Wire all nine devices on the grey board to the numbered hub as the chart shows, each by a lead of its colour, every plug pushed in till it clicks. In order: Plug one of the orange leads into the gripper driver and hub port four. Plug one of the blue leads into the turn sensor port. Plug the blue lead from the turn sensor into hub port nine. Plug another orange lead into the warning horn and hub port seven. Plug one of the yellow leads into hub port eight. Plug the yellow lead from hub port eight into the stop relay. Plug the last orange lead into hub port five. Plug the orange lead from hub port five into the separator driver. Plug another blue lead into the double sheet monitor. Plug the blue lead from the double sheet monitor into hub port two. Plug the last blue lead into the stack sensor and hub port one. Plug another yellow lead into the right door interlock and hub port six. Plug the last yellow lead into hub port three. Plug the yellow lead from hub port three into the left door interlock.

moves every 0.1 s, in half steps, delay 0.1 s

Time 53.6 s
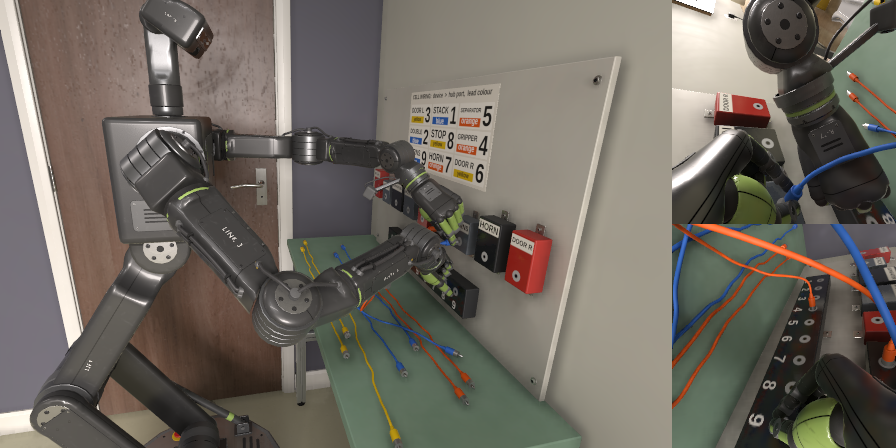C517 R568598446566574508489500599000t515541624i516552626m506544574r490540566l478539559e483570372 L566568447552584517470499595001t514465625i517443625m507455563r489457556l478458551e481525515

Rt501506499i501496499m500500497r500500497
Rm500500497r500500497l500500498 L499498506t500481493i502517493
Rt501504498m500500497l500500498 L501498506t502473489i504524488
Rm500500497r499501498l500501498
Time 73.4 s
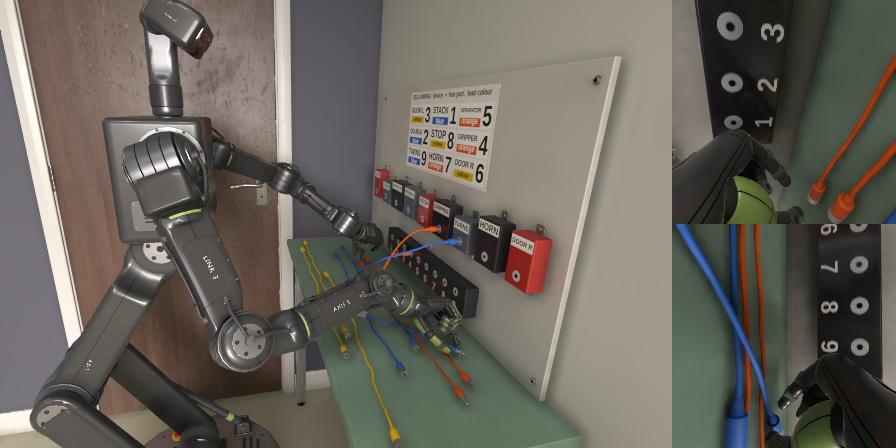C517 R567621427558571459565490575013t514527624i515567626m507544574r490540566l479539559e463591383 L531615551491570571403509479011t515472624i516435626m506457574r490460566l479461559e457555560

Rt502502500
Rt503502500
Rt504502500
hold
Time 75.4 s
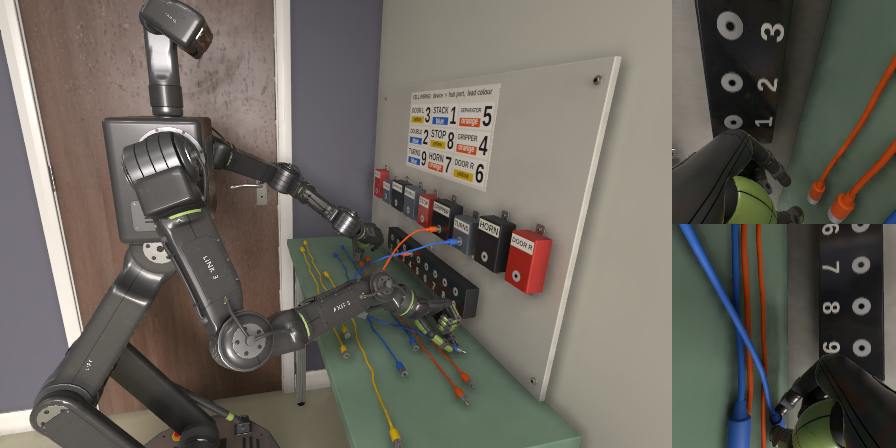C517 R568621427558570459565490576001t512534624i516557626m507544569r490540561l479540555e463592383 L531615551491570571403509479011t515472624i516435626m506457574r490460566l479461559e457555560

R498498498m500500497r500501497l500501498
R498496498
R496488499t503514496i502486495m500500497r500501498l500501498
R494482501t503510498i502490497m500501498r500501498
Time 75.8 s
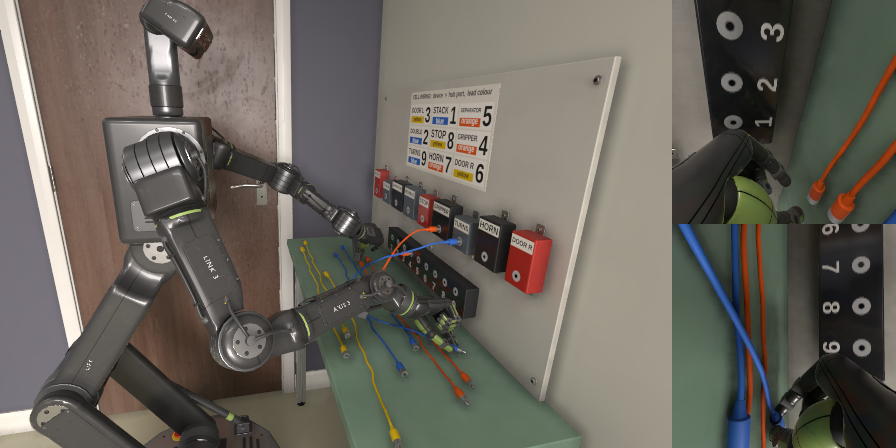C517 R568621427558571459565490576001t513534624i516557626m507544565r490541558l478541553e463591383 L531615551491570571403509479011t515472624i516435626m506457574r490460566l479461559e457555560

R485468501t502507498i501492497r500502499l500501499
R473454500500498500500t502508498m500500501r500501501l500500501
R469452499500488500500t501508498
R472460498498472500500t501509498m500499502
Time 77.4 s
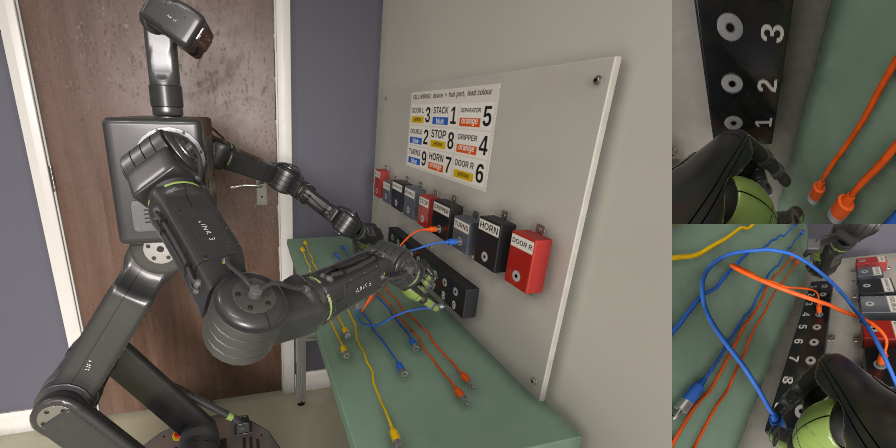C517 R556599433571570508490499599002t512534624i517557626m507545563r490543556l478542551e473562353 L531615551491570571403509479011t515472624i516435626m506457574r490460566l479461559e457555560

R520486549500484500500t503508498i500492497
R526496542t503507498m500499501r500499501l500499501
R517502524m500499502r500499502
R506500510i501492498l501499501
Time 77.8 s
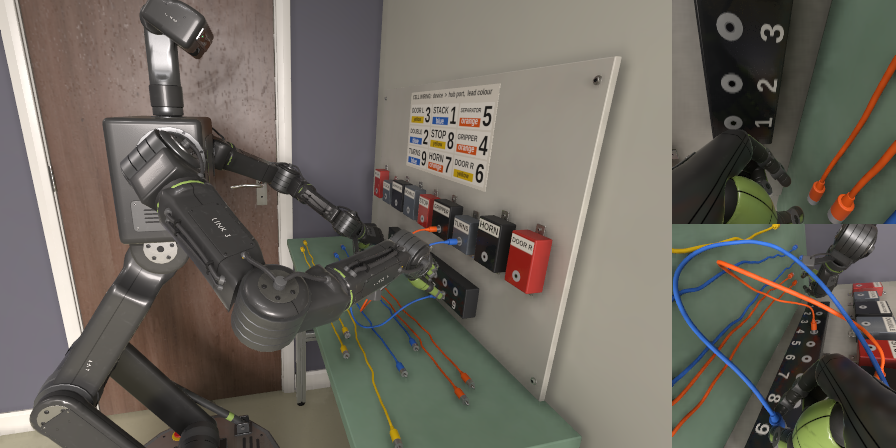C517 R560597443569571517477499597002t512534625i516557626m507545563r490543556l478542551e480563360 L531615551491570571403509479011t515472624i516435626m506457574r490460566l479461559e457555560

Rt502509498i501493498m500500502l501500501
hold
hold
hold
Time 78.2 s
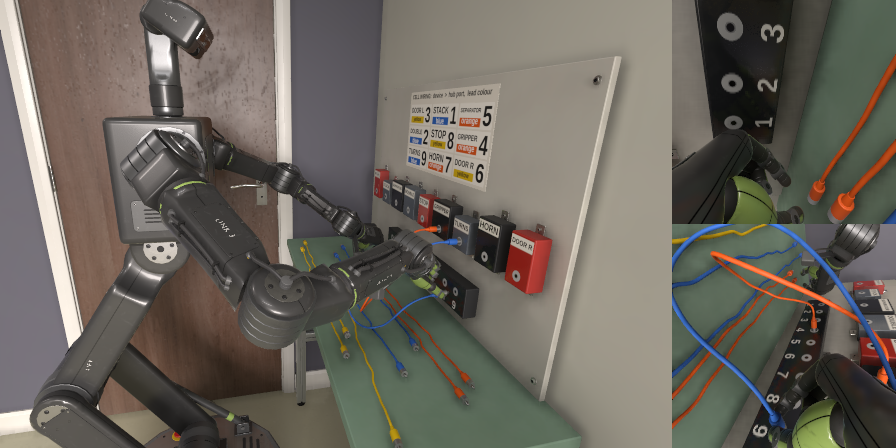C517 R561598444569571517477499597002t513534625i516558626m507544565r490542558l479541553e481563362 L531615551491570571403509479011t515472624i516435626m506457574r490460566l479461559e457555560

hold
hold
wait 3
R505496505499506504500
R514496511499510506500
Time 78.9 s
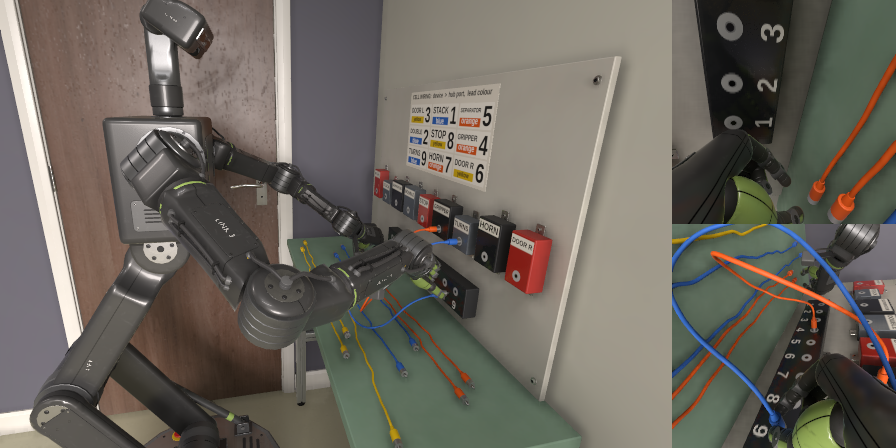C517 R561598444569571516477499597002t513534625i516558626m507544566r490542558l479541553e481563362 L531615551491570571403509479011t515472624i516435626m506457574r490460566l479461559e457555560

R518496512499510506500
R516496510499510504500
R511496506
R507496504
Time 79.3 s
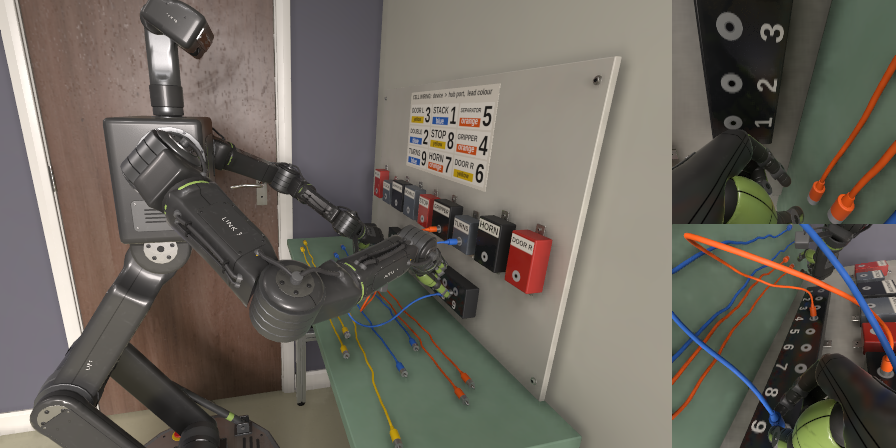C517 R565598446567574511485499599002t513534625i516558626m507544566r490542558l479541553e484563366 L531615551491570571403509479011t515472624i516435626m506457574r490460566l479461559e457555560

R504496501498500500500
R504496501t500508498i501492497r500500501
R502498500500500500500t500509498i501490497
Rt500511497i501489496m500500499r500500499
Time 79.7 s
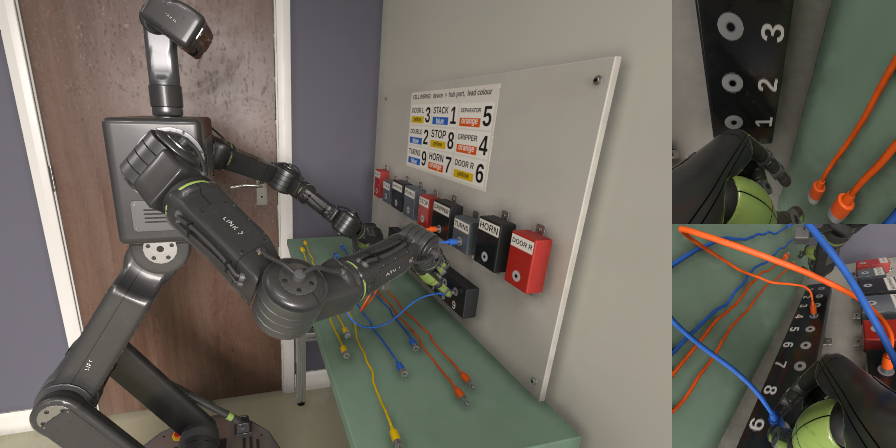C517 R566597446566574510485500599002t513533625i516557626m507544566r490542559l479541553e485563367 L531615551491570571403509479011t515472624i516435626m506457574r490460566l479461559e457555560

Rt501513496i502488496m500500498l500500499
R502496500500500500500t501514496i502487496r499501498
Rt501515495i502487495m500501498r499501498l500501498
R500496502t501515495i503486495
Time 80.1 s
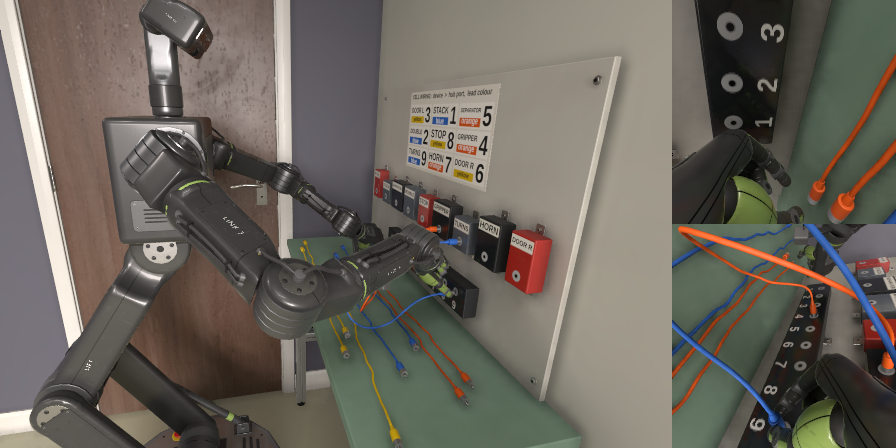C517 R566598446566574510485500599002t513534625i516557626m507544564r490543557l478541552e485563367 L531615551491570571403509479011t515472624i516435626m506457574r490460566l479461559e457555560

hold
Rt502518494i503483493
R503498503t502526489i503475488
R507496504t503528488i503473487
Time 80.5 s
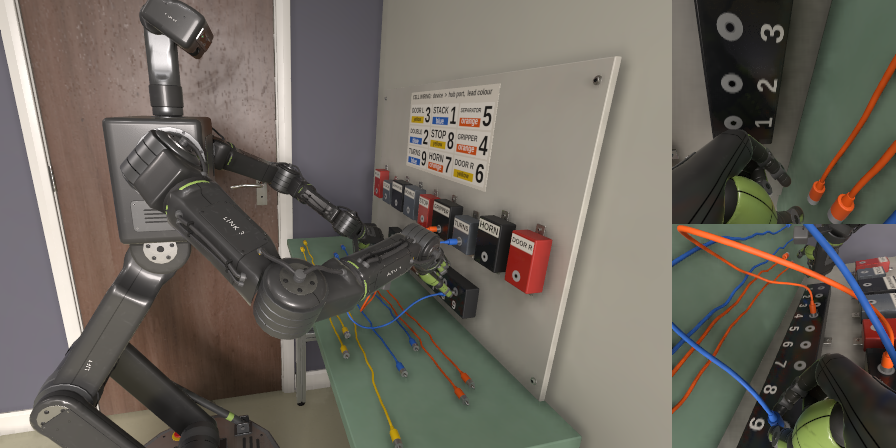C517 R566598446566574510485500599002t513534625i518556626m507545563r490543556l478542551e485563367 L531615551491570571403509479011t515472624i516435626m506457574r490460566l479461559e457555560

R515494505t503529488
R521496507
R521496505
R518496504
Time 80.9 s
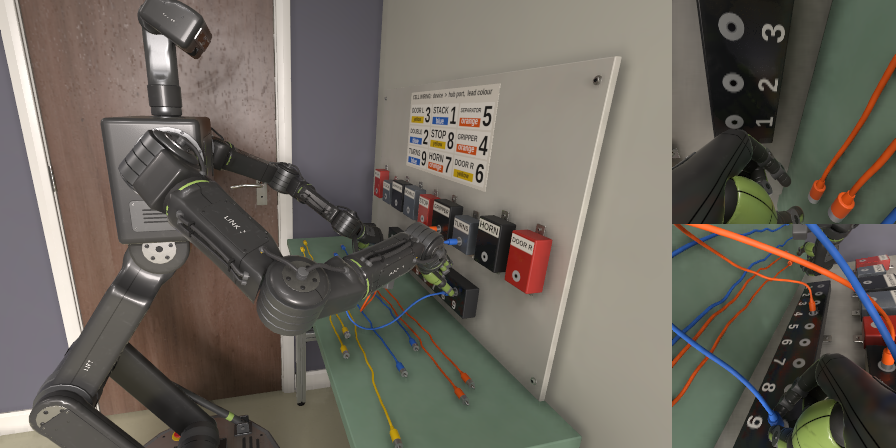C517 R568597447566575510485500599001t513534624i517556626m507545563r490543556l478542551e486563369 L531615551491570571403509479011t515472624i516435626m506457574r490460566l479461559e457555560

hold
Rt504529488
hold
hold
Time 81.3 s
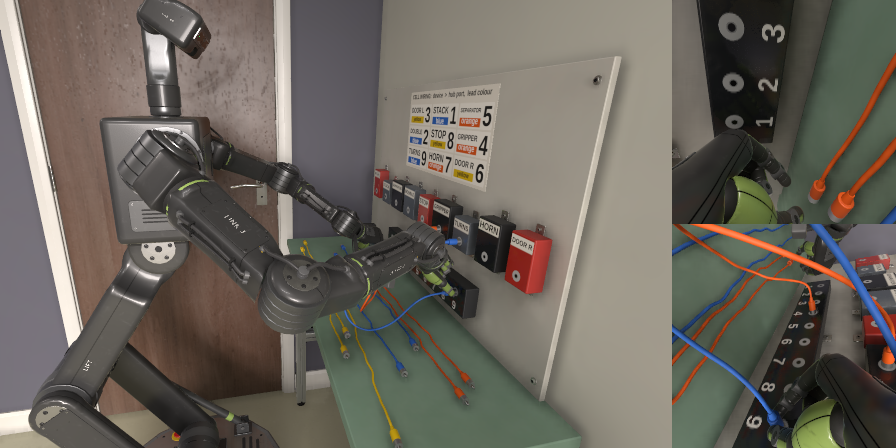C517 R569597447565575510485500599001t514534625i517556626m507545563r490543556l478542551e487563370 L531615551491570571403509479011t515472624i516435626m506457574r490460566l479461559e457555560

hold
R506498501
R498500500t502522492i503480491
R498500500t501508498i501493498
Rt501499500i501501500
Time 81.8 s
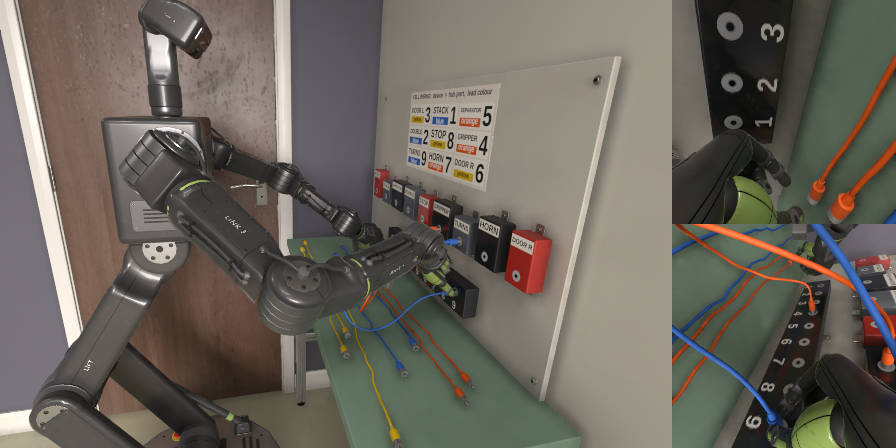C517 R568597447566574510485500599002t514534625i516556626m507545563r490543556l478542551e486563369 L531615551491570571403509479011t515472624i516435626m506457574r490460566l479461559e457555560

Rt501497500i501503500
Rt500495500i500505500
Rt500493499i499509499m500498503r500498503l500498503
Rt500496499m500499504r501497504l500499503
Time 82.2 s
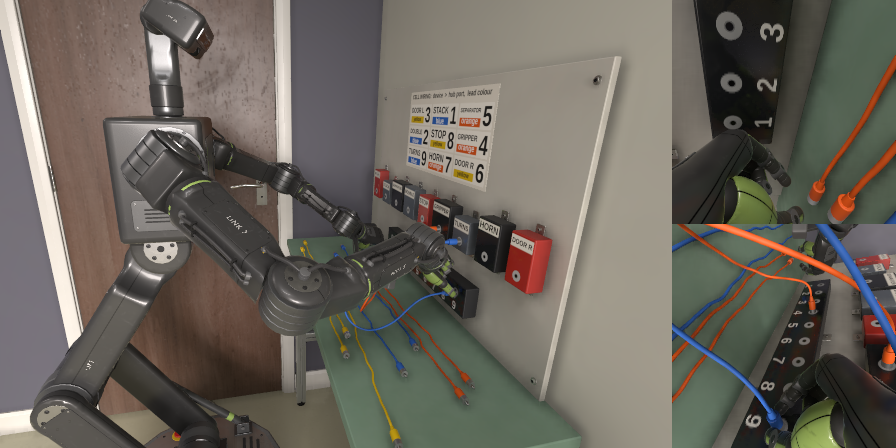C517 R569597447566574510485500599008t515529625i517560626m507545563r490543556l478542551e486563369 L531615551491570571403509479011t515472624i516435626m506457574r490460566l479461559e457555560

Rt500499500i499504500m499499507r500498506l501498506
Rt500502500m499500506l501499504
R492496500i499499500m500500506r500500503l500500503
R486492499t500501500m500499503r500500502l500500502
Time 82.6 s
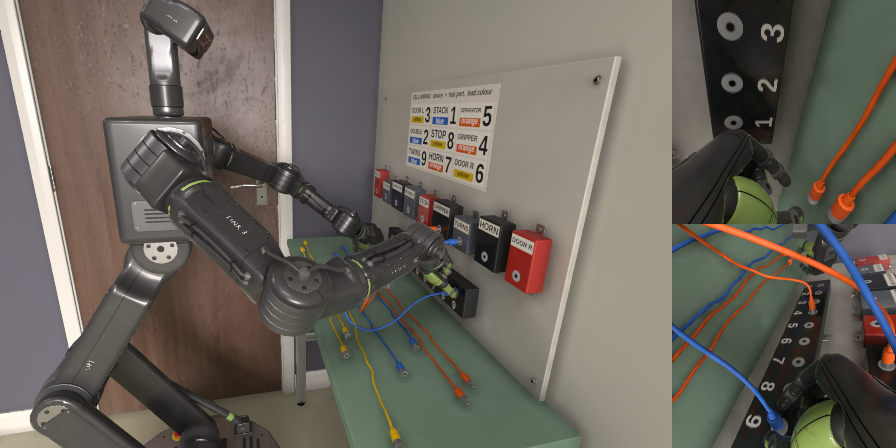C517 R569597447566574510485500599012t515528624i516566626m506544570r490540562l479540557e486563369 L531615551491570571403509479011t515472624i516435626m506457574r490460566l479461559e457555560

R479486495m500500502r500500502
R471480492m500500502r500500502
R457474491r500500502l500500501
R443468490500502500500
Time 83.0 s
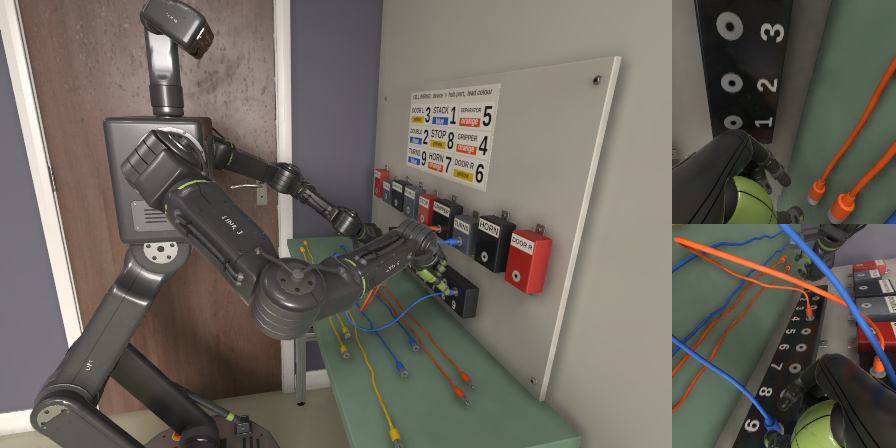C517 R564595445566574510485500599011t515528624i515566625m506543574r490540565l478540558e484562366 L531615551491570571403509479011t515472624i516435626m506457574r490460566l479461559e457555560

R429462487500508500500
R419458484500518498500l501499501
R425460488500526498500
R436464492500532498500
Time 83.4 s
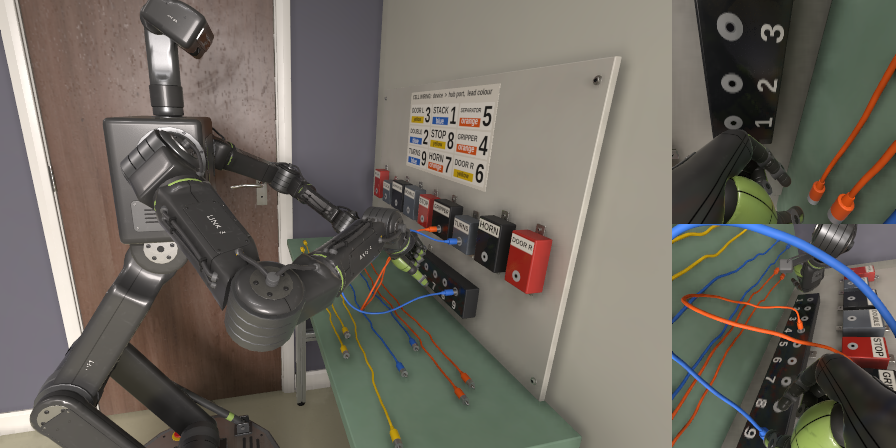C517 R549587442568574504494500600011t515528624i515566625m507543574r490540566l479539560e478560356 L531615551491570571403509479011t515472624i516435626m506457574r490460566l479461559e457555560

R444470494500536498500
R446470492502538498500
R450466485503538497500
R457468474501536496500
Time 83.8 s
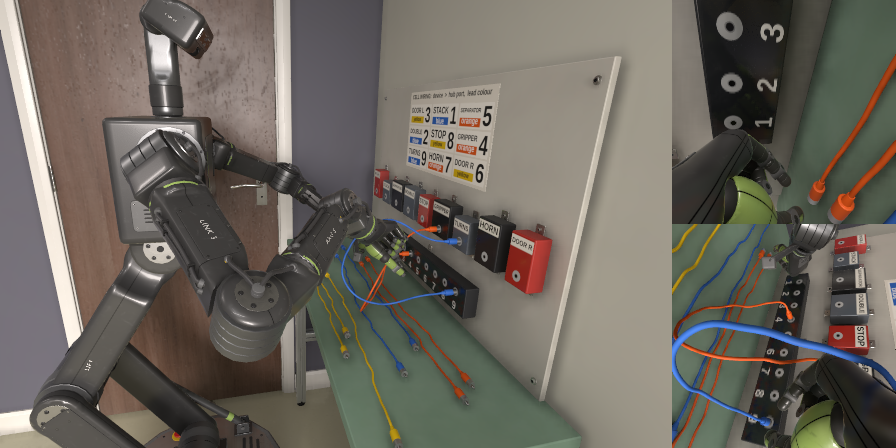C517 R537581439567573487520498598011t515528624i515566625m507543574r490540566l479539560e474562354 L531615551491570571403509479011t515472624i516435626m506457574r490460566l479461559e457555560

R476476460500536498500
R497482450500536498500
R510488445500536498500
R516490444500536498500
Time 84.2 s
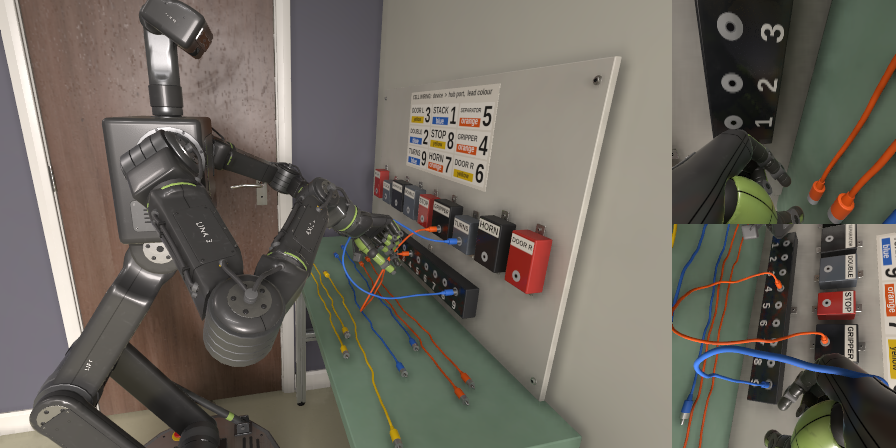C517 R533576430563572471545497589011t515528624i515566625m507543574r490540566l479539560e472563353 L531615551491570571403509479011t515472624i516435626m506457574r490460566l479461559e457555560

R518490445500536498500
R516490444499536496500
R516490444499538496500
R518490445500536498500
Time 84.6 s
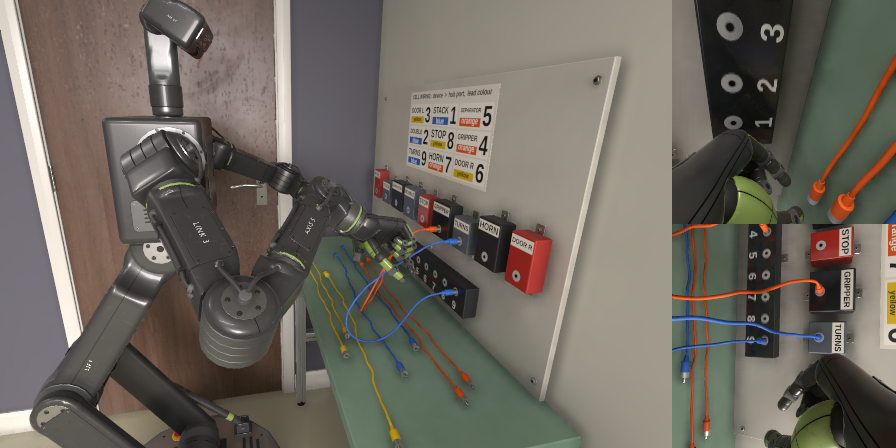C517 R537574417555571455567495574011t515528624i515566625m507543574r490540566l479539560e471563352 L531615551491570571403509479011t515472624i516435626m506457574r490460566l479461559e457555560

R521492443500536498500
R522496445500536498500
R528510457501536496500
R532526468501536496500
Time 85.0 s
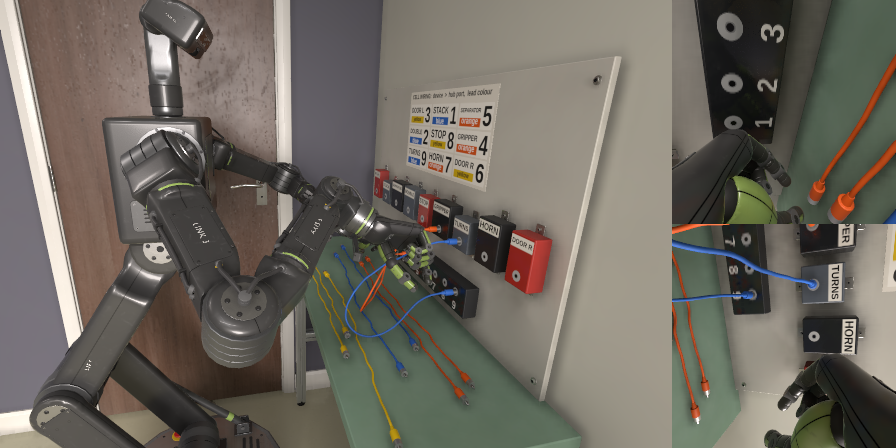C517 R542574404542571443584493553011t515528624i515566625m507543574r490540566l479539560e471563353 L531615551491570571403509479011t515472624i516435626m506457574r490460566l479461559e457555560

R534540483498536498500
R536550496498534498500
R542564505501528496500
R546578506500522498500
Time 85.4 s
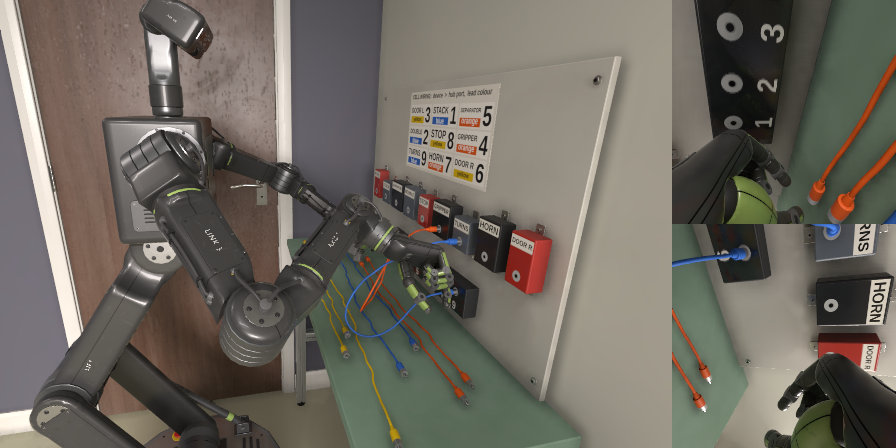C517 R549584401527570434595492529011t515528624i515566625m507543574r490540566l479539560e475569361 L531615551491570571403509479011t515472624i516435626m506457574r490460566l479461559e457555560

R550586507
R550588507
R548584504
R542574505500498498500
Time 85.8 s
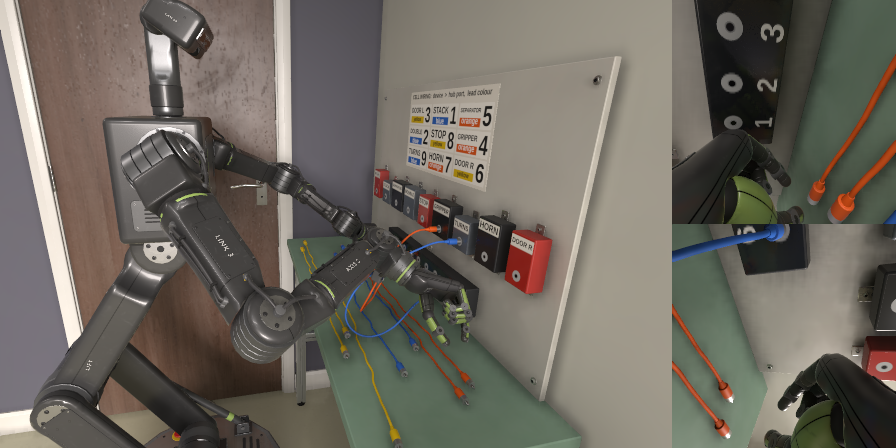C517 R560602402521570432597492522011t515528624i515566625m507543574r490540566l479539560e476576370 L531615551491570571403509479011t515472624i516435626m506457574r490460566l479461559e457555560

R534558505
R521540505e506502518
R510518502
R502504500
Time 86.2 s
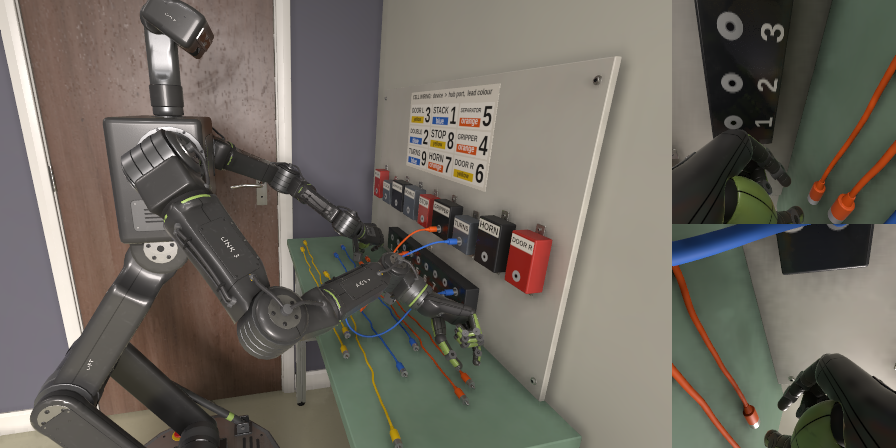C517 R567614402522570432597491522011t515528624i515566625m507543574r490540566l479539560e477578375 L531615551491570571403509479011t515472624i516435626m506457574r490460566l479461559e457555560

hold
hold
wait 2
L500498500
hold
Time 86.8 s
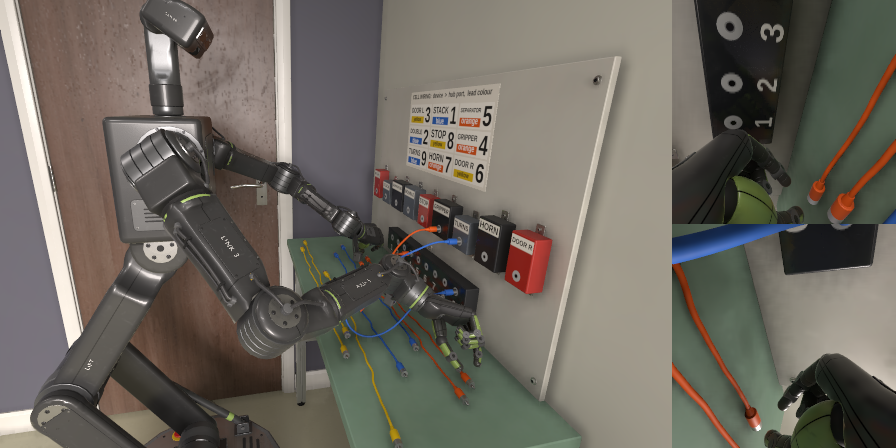C517 R567614402522570433597491523011t515528624i515566625m507543574r490540566l479539560e477578375 L531615551491570571403509479011t515472624i516435626m506457574r490460566l479461559e457555560

L500498500
hold
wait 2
L498504500
R498498500 L497512497
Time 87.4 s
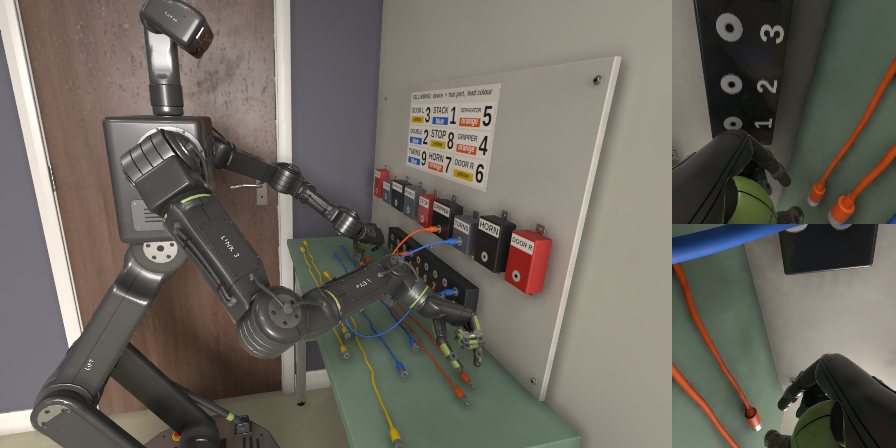C517 R567614402522570433597491523011t515528624i515566625m507543574r490540566l479539560e477578375 L531615551491570571403509479011t515472624i516435626m506457574r490460566l479461559e457555560

R498506502 L497520497500500498500
R496518501 L498524500500502498500
R495526503500500498500 L498524500
R498528502 L496520499
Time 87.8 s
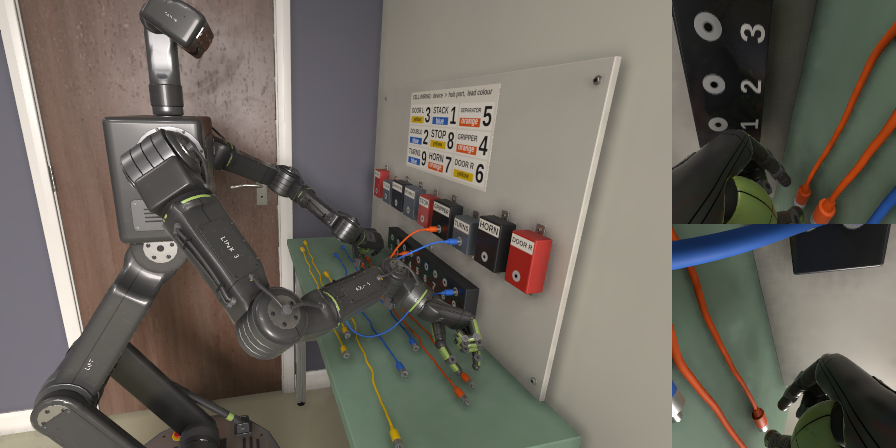C517 R567617402522570433597491523011t515528624i515566625m507543574r490540566l479539560e477579376 L531620551492570571403510479011t515472624i516435626m506457574r490460566l479461559e457557559

R498522502 L498514500
R498514500 L498508500
R498506500
Lt502499500
